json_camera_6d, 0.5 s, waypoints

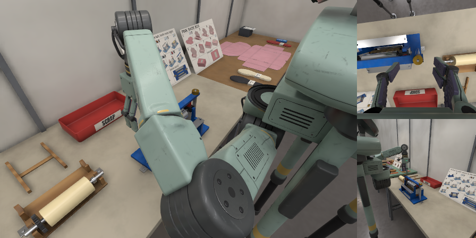R -100 -5 556, -2 76 65, -69 46 -56, 79. Base. Camera 1385, 3 -76 -65
{"arm": {"position": [-0.100, -0.005, 0.556], "rotation": [0.726, 0.459, -0.511, -0.687, 0.460, -0.563], "gripper": 0.079}, "base": [0.000, 0.000, 0.000]}

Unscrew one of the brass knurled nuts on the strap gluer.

{"arm": {"position": [-0.103, 0.024, 0.578], "rotation": [0.725, 0.459, -0.513, -0.688, 0.454, -0.566], "gripper": 0.040}, "base": [0.000, 0.000, 0.000]}
